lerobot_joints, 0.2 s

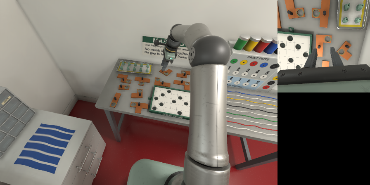R joints -9 47 3 68 9 66 87, 669 155 143, -4 17 -98, 98 18 0, 35. Torso joints 499. Camera 6 166 703, 60 13 -79, 22 -98 0
{"j1.pos": -8.6, "j2.pos": 47.3, "j3.pos": 3.3, "j4.pos": 67.6, "j5.pos": 8.6, "j6.pos": 65.6, "j7.pos": 86.9, "grip.pos": 32, "t1.pos": 499.0}

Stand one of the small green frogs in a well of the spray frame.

{"j1.pos": -11.8, "j2.pos": 52.8, "j3.pos": 1.6, "j4.pos": 60.1, "j5.pos": 10.8, "j6.pos": 65.1, "j7.pos": 97.0, "grip.pos": 32, "t1.pos": 499.0}
